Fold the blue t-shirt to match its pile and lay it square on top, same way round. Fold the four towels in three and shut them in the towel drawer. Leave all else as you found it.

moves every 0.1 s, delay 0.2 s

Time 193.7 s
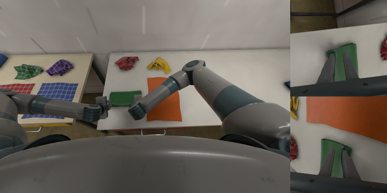C562 R489671329496581558505558419024e562596333 L436671324496582557495443582024e359590287 E500562

R517490490495501500503e516492504 L517490491496501501503
R531495487491501500500e532492502 L531495487492501500500
R542498482488501500500e545491500 L542497484488501500500
R550499479486501500500e553490497 L549497482486501500500
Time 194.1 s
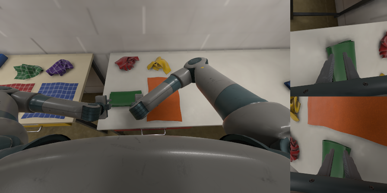C562 R493666326496583555504555417027e564594335 L440666322496584555495445584027e360589289 E500562

R552499477485502500500e558488495 L552498480485502500500
R552499477485502500500e560486493 L552499479485502500500
R551499477485502500503 L552499479485502500503
R551499477485501500500 L551499480486501500500
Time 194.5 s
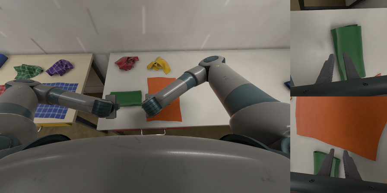C562 R509666320497591541503541409027e580591334 L455665316498591541496459591027e372595301 E500562

R552500477486501500500 L552499479486501500500
R552501477487501499500 L551501479487501500500
R552504477489501499503 L551504479489501500503e553514520
R550507477490501499500 L550507480490501500500
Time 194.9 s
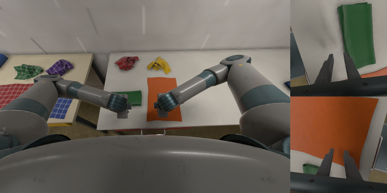C562 R526665313498597525502525403030e600586330 L473665310498597525498475597030e390601312 E500562

R549510478490501500500 L550510480490501500500
R548512479490501500500e551484468 L548512481491501499500
R545513480491501500500e546485468 L545513482491501499500
R540513481492501500500e538486471 L540512484493501499500
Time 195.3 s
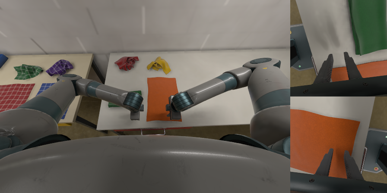C562 R543668306499599513501513401033e620581322 L490668304498599513499487599033e408606318 E500562

R534512484493501499503e533489474 L534511485493501499503
R528509487495501499500e526491478 L527510488495501499500
R522507490496501499500 L521508491496501499500
R515505492497500500500 L515506493497500499500
